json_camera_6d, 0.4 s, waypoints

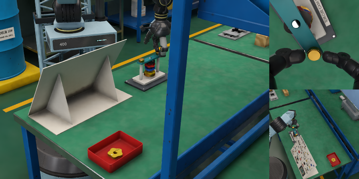R 119 -178 1741, -2 87 49, -26 -48 84, 30, tips 0 -28 158, 30 125 157, 0 25 160, -30 123 158. Base. Camera 1640, 2 -88 -47
{"arm": {"position": [0.119, -0.178, 1.741], "rotation": [-0.966, 0.112, -0.233, -0.258, -0.480, 0.839], "gripper": 0.030, "thumb": [0.000, -0.028, 0.158], "index": [0.030, 0.125, 0.157], "middle": [0.000, 0.025, 0.160], "ring": [-0.030, 0.123, 0.158]}, "base": [0.000, 0.000, 0.000]}

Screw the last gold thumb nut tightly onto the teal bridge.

{"arm": {"position": [0.117, -0.178, 1.742], "rotation": [-0.484, 0.413, -0.771, -0.874, -0.260, 0.410], "gripper": 0.030, "thumb": [0.000, -0.028, 0.158], "index": [0.030, 0.125, 0.157], "middle": [0.000, 0.025, 0.160], "ring": [-0.030, 0.125, 0.157]}, "base": [0.000, 0.000, 0.000]}
